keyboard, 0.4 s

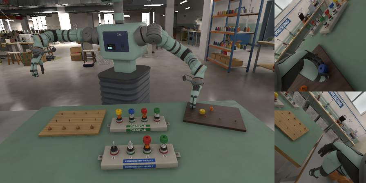R -590 253 960, -1 100 0, -8 0 -100, 50, tips 12 8 105, 20 71 106, 5 70 106. L 294 430 831, 0 100 0, 33 0 94, 28, tips 13 -18 105, 20 -59 105, 5 -58 106. Base. Camera 457, -1 37 93, 100 3 0

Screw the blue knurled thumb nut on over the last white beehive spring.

L> x20 thumb 0 0 -1 index 0 6 0 middle 0 0 -1
